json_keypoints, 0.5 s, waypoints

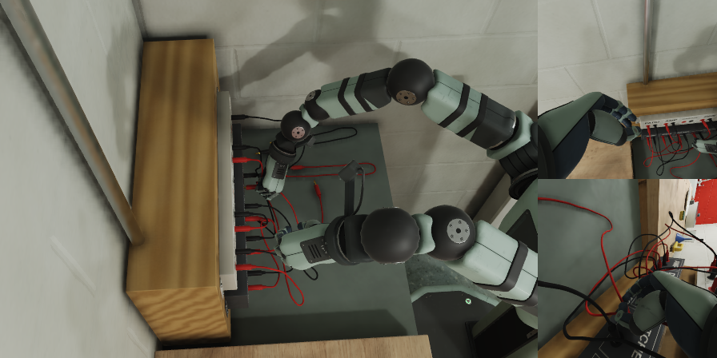R 629 -298 145, 55 -19 -81, 1 98 -22, 0, tips 14 30 92, 16 45 93, 5 38 53, -8 35 48. L 583 26 588, 5 -61 -79, -92 -33 20, 9, tips 13 -29 105, 18 -50 105, 3 -50 105, -10 -51 102. Base. Camera 639 380 1363, -2 -50 -87, -100 6 -1
{"right": {"points": [562.6, -275.7, 242.0, 628.9, -308.0, 146.8, 629.1, -288.4, 142.4], "thumb": [14.1, 30.5, 91.6], "index": [15.8, 45.0, 93.1], "middle": [5.5, 38.1, 52.5], "ring": [-8.4, 35.0, 48.0]}, "left": {"points": [577.9, 98.7, 683.1, 570.3, 21.0, 590.9, 596.5, 30.5, 585.1], "thumb": [12.8, -28.8, 104.5], "index": [17.7, -50.0, 105.1], "middle": [3.5, -49.8, 105.2], "ring": [-10.5, -50.6, 102.3]}, "base": [0.0, 0.0, 0.000]}

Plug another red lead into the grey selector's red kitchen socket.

{"right": {"points": [580.3, -273.7, 243.5, 647.2, -306.0, 148.7, 647.4, -286.3, 144.3], "thumb": [19.0, 56.4, 71.6], "index": [21.9, 21.1, 70.9], "middle": [5.5, 38.1, 52.4], "ring": [-8.4, 36.0, 47.0]}, "left": {"points": [579.7, 99.1, 682.1, 571.6, 21.3, 590.0, 598.2, 30.9, 584.0], "thumb": [12.8, -28.4, 104.6], "index": [17.6, -50.6, 105.5], "middle": [3.5, -50.0, 105.3], "ring": [-10.5, -51.2, 102.3]}, "base": [-0.1, 0.0, 0.000]}
